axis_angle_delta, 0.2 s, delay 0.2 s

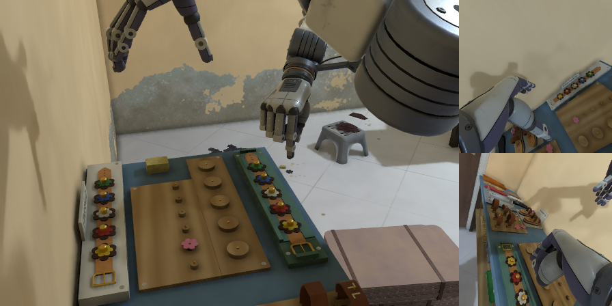R 396 -73 132, 12 32 -94, 55 76 33, 0, tips 21 44 80, 17 48 124, 6 44 75, -10 40 66, -22 39 60. L 611 27 355, 0 0 -100, -100 0 0, 96, tips 15 12 123, 21 -106 124, 4 -106 125, -13 -107 122, -28 -104 102. Base. Camera 608 659 546, -12 -87 -48, -99 14 -1

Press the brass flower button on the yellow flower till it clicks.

right position: -0.3 -2.3 1.9; rotation: 0.27 0.70 0.67 0.2; thumb: 0.1 0.0 0.0; index: 0.0 -0.1 0.0; middle: 0.0 0.0 0.0; ring: 0.0 0.0 0.0; little: 0.0 0.0 0.0
left position: 0.0 0.0 0.0
base: 0.0 0.0 0.0
